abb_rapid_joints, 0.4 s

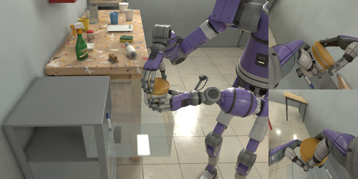R joints 46 37 2 117 51 -89 18, 506 -248 319, 4 25 -97, 99 13 7, 96, tips 15 -14 122, 21 109 123, 4 104 126, -12 100 122. L joints 48 -2 -56 85 -32 -21 136, 507 -246 271, 21 -97 -10, -98 -21 0, 91, tips 15 6 125, 20 -101 126, 4 -99 125, -13 -99 122. Torso joints 439. Camera 1116 205 780, -61 -58 -54, -69 72 0
T_ROB_R: MoveAbsJ [45.6,37.0,2.1,117.5,50.9,-89.2,17.8], vmax, fine, tool0;
T_ROB_R: g_MoveTo 96.0;
T_ROB_R: Set_thumb [15.5,-14.1,122.1];
T_ROB_R: Set_index [20.7,109.3,122.8];
T_ROB_R: Set_middle [3.6,103.9,125.6];
T_ROB_R: Set_ring [-12.1,100.1,122.0];
T_ROB_L: MoveAbsJ [47.9,-1.6,-55.9,85.0,-31.8,-21.1,135.6], vmax, fine, tool0;
T_ROB_L: g_MoveTo 90.7;
T_ROB_L: Set_thumb [15.1,5.7,124.9];
T_ROB_L: Set_index [20.3,-100.9,125.6];
T_ROB_L: Set_middle [3.7,-99.1,125.3];
T_ROB_L: Set_ring [-12.8,-98.8,121.5];
Set_torso [439.4];

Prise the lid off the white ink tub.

T_ROB_R: MoveAbsJ [45.3,37.0,2.3,117.6,51.0,-89.0,17.7], vmax, fine, tool0;
T_ROB_R: g_MoveTo 95.5;
T_ROB_R: Set_thumb [14.5,-14.2,122.1];
T_ROB_R: Set_index [20.7,108.3,122.8];
T_ROB_R: Set_middle [3.6,103.9,126.6];
T_ROB_R: Set_ring [-12.1,100.1,123.0];
T_ROB_L: MoveAbsJ [48.2,-1.5,-56.1,85.0,-31.6,-21.3,135.9], vmax, fine, tool0;
T_ROB_L: g_MoveTo 75.8;
T_ROB_L: Set_thumb [16.7,-40.5,124.2];
T_ROB_L: Set_index [19.9,-78.0,128.8];
T_ROB_L: Set_middle [3.9,-83.3,125.3];
T_ROB_L: Set_ring [-12.6,-90.0,122.5];
